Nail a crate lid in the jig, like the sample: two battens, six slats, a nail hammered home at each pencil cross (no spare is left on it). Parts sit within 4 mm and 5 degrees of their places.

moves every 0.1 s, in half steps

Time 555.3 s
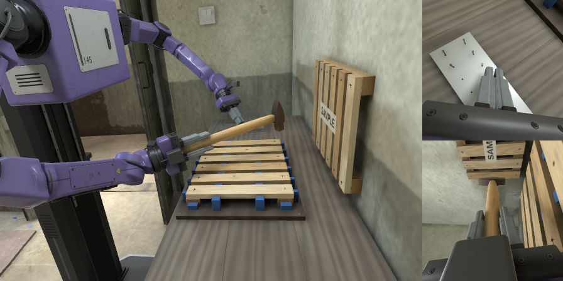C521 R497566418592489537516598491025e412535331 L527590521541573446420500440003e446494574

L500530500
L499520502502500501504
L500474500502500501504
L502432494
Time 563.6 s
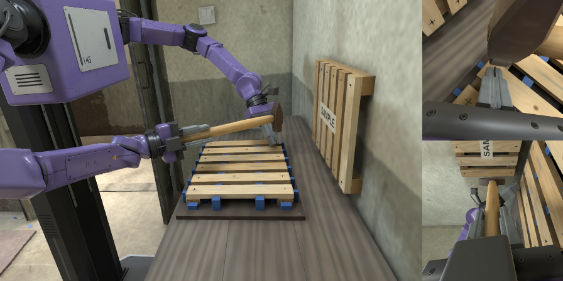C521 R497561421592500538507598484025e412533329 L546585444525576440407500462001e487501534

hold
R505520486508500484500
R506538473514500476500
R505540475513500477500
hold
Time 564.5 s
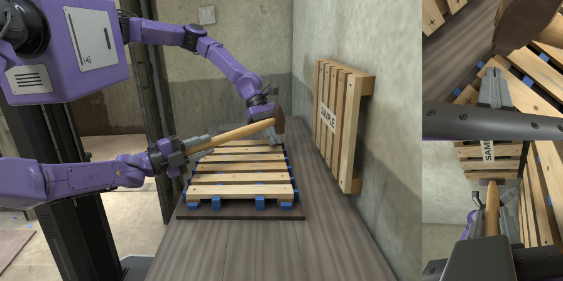C521 R498567417592490538515598490025e412535330 L546585444525576440407500462001e487501534

R500496500
hold
L500504500
L500498500
L500494500498500499500
L500494500492500497500
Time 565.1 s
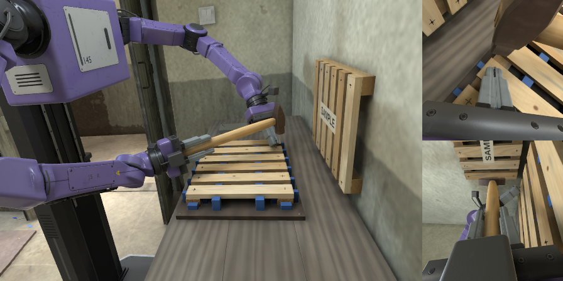C521 R498567417592490538515598490025e411535330 L546585443524576440407500462001e487501534

L500494500489500495500
L497500501
L498504499
L498508499
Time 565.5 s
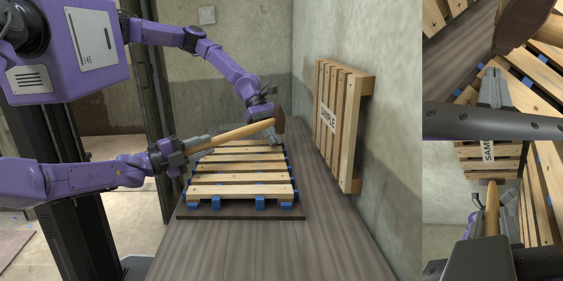C521 R498567417592490538515598490025e411535330 L546584443526573437407500462001e486503536

L500508500
L500506500
hold
hold
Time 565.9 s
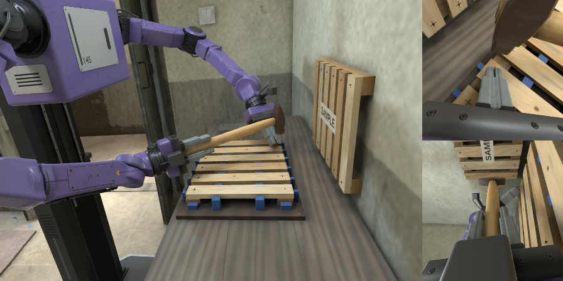C521 R498567417592490538515598490025e411535330 L546585443526572436407500462001e486504536

L500500500
L500496500503500502500
L499494502513500506500
L498496503520500509500
L498498503520500509500
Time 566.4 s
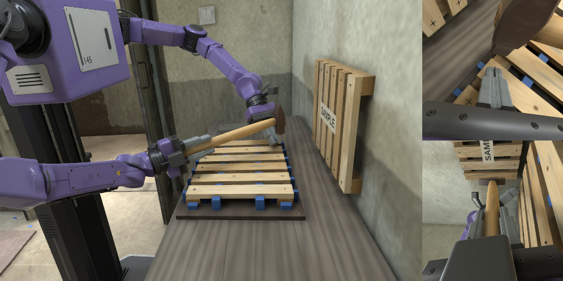C521 R498567417592490538515598490025e411535330 L546584444524576440407500462001e487501534

L498504503
L501506503
R500496500502500494500 L499510502
hold
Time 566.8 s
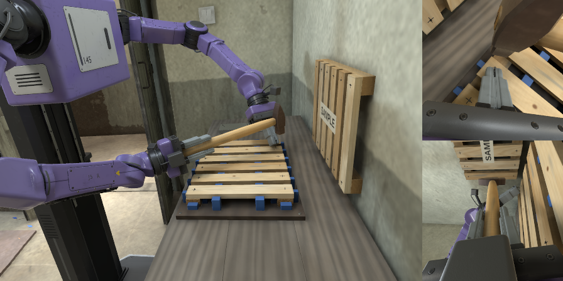C521 R498567417592490538515598490025e411535330 L546585444522580444407500462001e489499532

hold
hold
R502496501503500495500 L500500500
L500496500500500500500
L501494498491500496500
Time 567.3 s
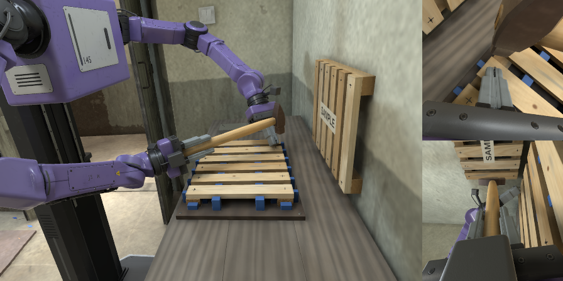C521 R498567417592489538516598490025e412535330 L546585444522580444407500462001e489499532

L501494498480500491500
L500498500480500491500
R497496501 L500502500
L500506500
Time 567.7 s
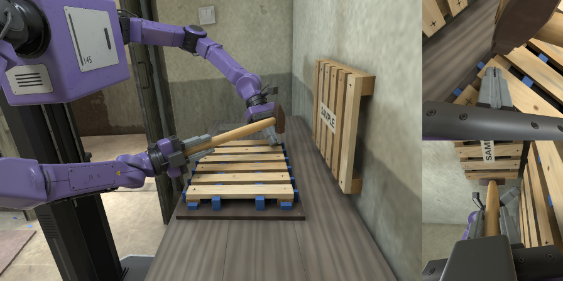C521 R498567417592489538516598490025e412535330 L546584444525574437407500462001e486503535

L498508499
L498506499
hold
hold
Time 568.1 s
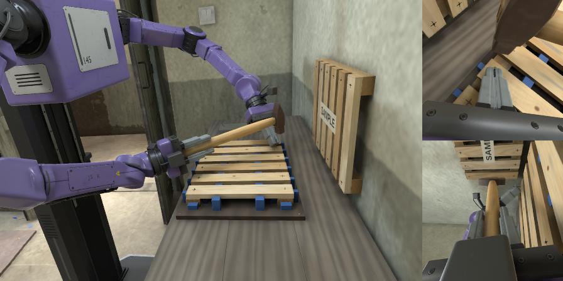C521 R498567417592489538516598490025e412535330 L546585444526573437407500462001e486504536

R497486515498500499500
R495478525496500502500
R494478527496500502500
hold
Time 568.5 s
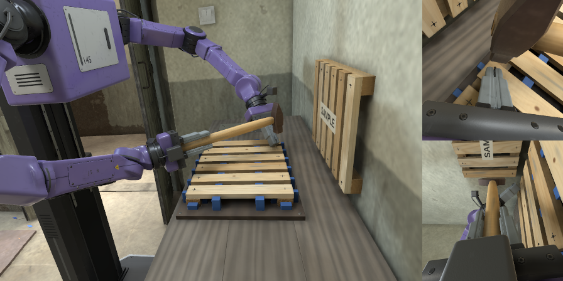C521 R497565420592494538512598487025e411535330 L546585444526573436407500462001e486504536

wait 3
R500496500
hold
hold
R503484499499500502500
R504472501497500508500
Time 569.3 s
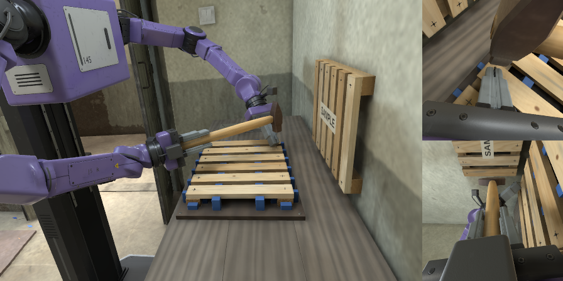C521 R497565421592494538511598487025e411535330 L546585444526573436407500462001e486504536

R504470501e494490491
R503488502
R502546504
R498590506
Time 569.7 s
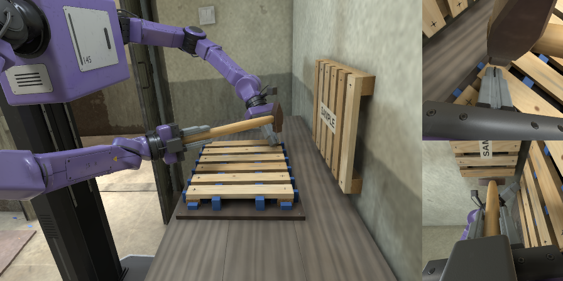C521 R497563421592499538507599485025e411534330 L546585444526573436407500462001e486504536

R498542503
R498462499501500496500
R499440494501500496500
R499460494505500486500
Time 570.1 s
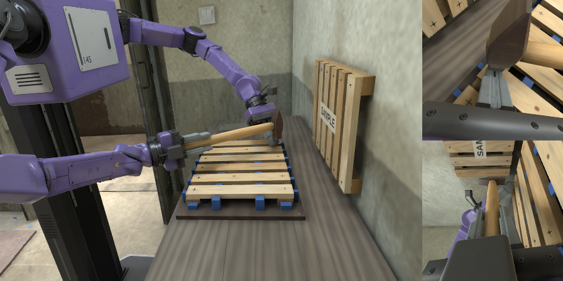C521 R497565421592500538506599485025e411535330 L546585444526573436407500462001e486504536

R498492496507500483500
hold
hold
R500498500
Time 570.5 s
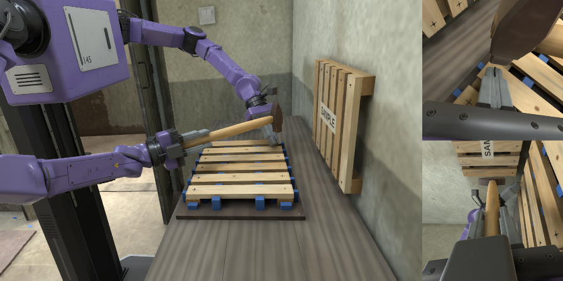C521 R497565421592494538512598487025e411535330 L546585444526573436407500462001e486504536

hold
hold
R503484502500500500500
R505472503497500505500
R505472503e494492491
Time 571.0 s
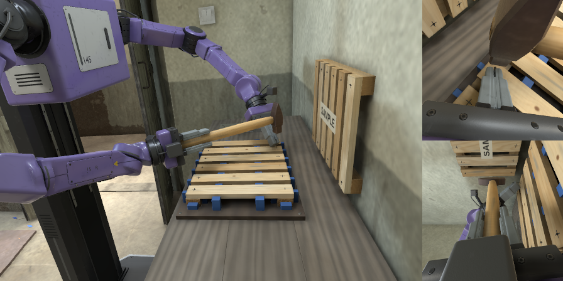C521 R497564421592497538509599486025e411534330 L546585443526573436407500462001e486504536

R503490502e494500498
R501550503e498522518
R498594506e500536532
R498544503
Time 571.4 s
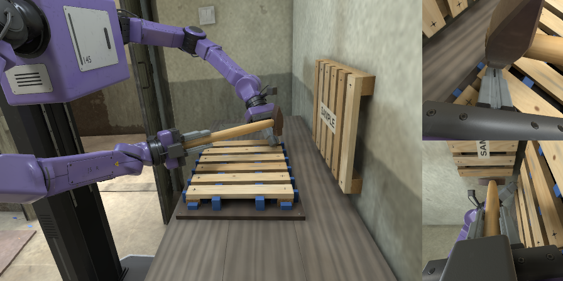C521 R497568421592498539509599485025e411536331 L546585443526573436407500462001e486504536

R498460499
R498436496501500498500
R498458496505500489500
R499490497507500483500
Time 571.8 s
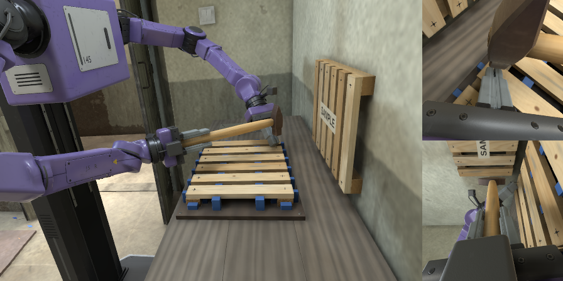C521 R497564421592498539508599485025e410535330 L546585443526573436407500462001e486504536

hold
R500502500
R500498500503500495500
hold
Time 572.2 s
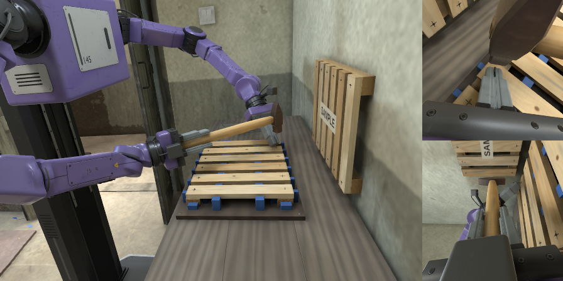C521 R497565421592495538511598486025e410536331 L546585443526573436407500462001e486504536

R500496500
R500498500502500494500
hold
hold
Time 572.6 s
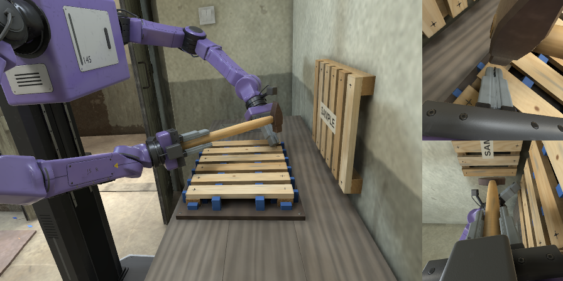C521 R497565421592494538512598487025e410536331 L546585443526573436407500462001e486504536

R500496500
R502488501501500498500
R504476501499500504500
R504472501498500506500
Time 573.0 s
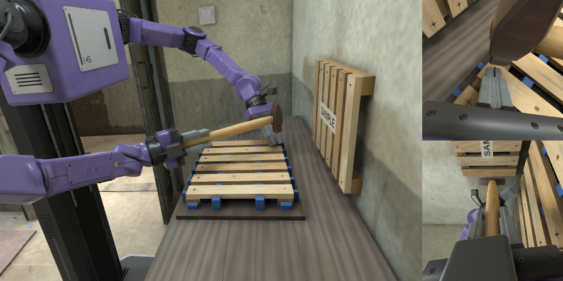C521 R497564421592496538510599486025e410535330 L546585443526573436407500462001e486504536

R503476502
R502514504
R501576506
R499572504
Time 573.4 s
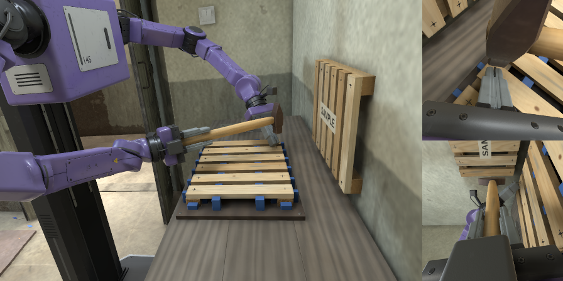C521 R497565421592498539508599486025e411535330 L546585443526573436407500462001e486504536

R500498500
R499442497502500494500e490486483
R499448494504500491500e487490487
R497478498508500481500
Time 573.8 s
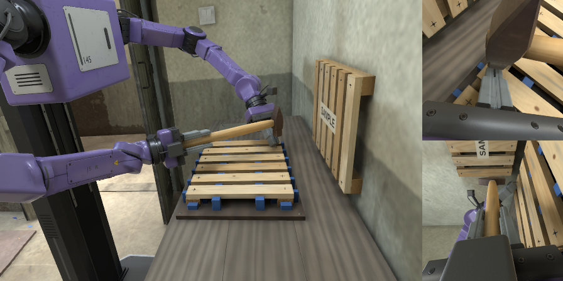C521 R497564421592498539508599486025e410535330 L546585443526573436407500462001e486504536

R497502498
hold
hold
hold
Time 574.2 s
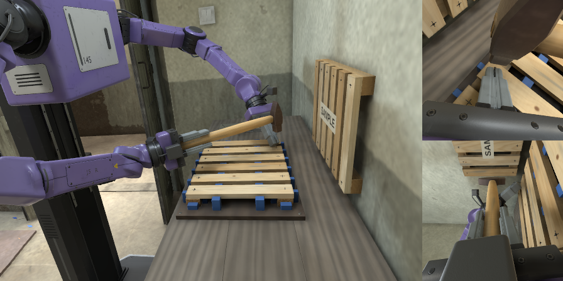C521 R496565421592494538512598487025e410536331 L546585443526573436407500462001e486504536

hold
R504484501499500502500
R506472502495500507500
R505470503
R502490504
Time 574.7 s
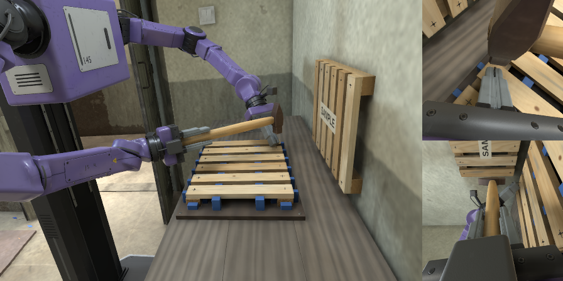C521 R497562421592500538507599485025e410535329 L546585443526573436407500462001e486504536

R499550504
R499596504503500495500
R499546502
R499460497
